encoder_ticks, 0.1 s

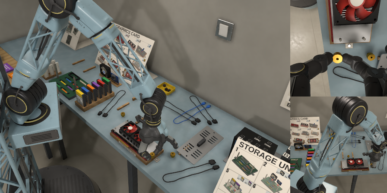R joints 29 25 -3 120 2 34 -55, 533 -292 76, 1 -1 -100, 93 37 1, 16, tips 0 -23 175, 30 104 171, 0 16 177, -30 104 171. Torso joints 434. Base. Camera 275 -1038 983, 23 76 -61, 96 -28 0
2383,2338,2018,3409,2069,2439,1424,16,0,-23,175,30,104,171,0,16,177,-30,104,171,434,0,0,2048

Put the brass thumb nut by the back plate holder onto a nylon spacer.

2380,2304,2038,3432,2054,2451,1294,1,0,-17,173,30,97,175,0,6,173,-30,97,175,434,0,0,2048
